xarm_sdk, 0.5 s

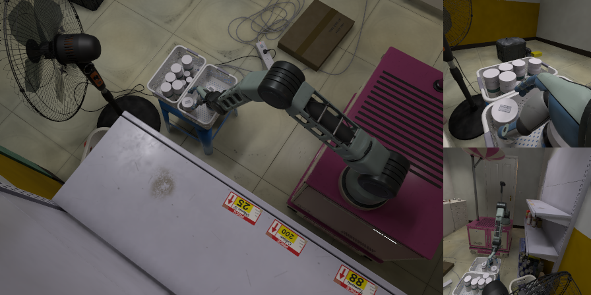R 299 -866 540, 45 -46 -77, -72 -69 0, 66, tips 13 0 104, 20 79 105, 5 79 105, -8 34 56, -18 33 50. Camera 788 -322 2000, -24 -20 -95, -56 83 -3
arm.set_servo_cartesian([298.8, -865.8, 539.8, -179.6, -39.8, -46.4])
arm.set_gripper_position(698)
arm.move_thumb(12.5, 0.3, 104.2)
arm.move_index(19.8, 79.3, 105.0)
arm.move_middle(5.4, 78.9, 105.4)
arm.move_ring(-8.4, 33.8, 56.0)
arm.move_little(-18.1, 33.2, 50.5)

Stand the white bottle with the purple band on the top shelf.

arm.set_servo_cartesian([308.9, -881.2, 511.9, -179.7, -39.9, -46.5])
arm.set_gripper_position(573)
arm.move_thumb(12.6, 10.6, 105.2)
arm.move_index(19.8, 73.7, 106.0)
arm.move_middle(5.4, 74.4, 105.4)
arm.move_ring(-8.5, 33.8, 55.2)
arm.move_little(-18.1, 33.2, 49.0)
